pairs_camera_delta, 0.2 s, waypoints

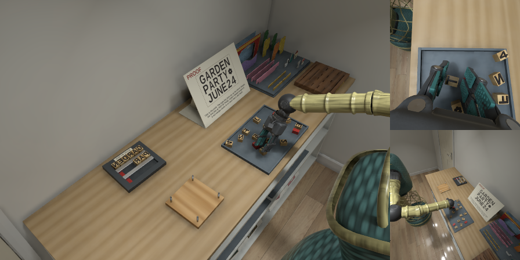R 318 71 1459, -36 80 48, -54 -60 59, 38. Base. Camera 1149, 1 -71 -71

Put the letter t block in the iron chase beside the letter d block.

position x=+3 y=+7 z=+10 rotation rx=+0.0 ry=-0.3 rz=-0.3 | base forward=+0 left=+0 turn_left=+0.0
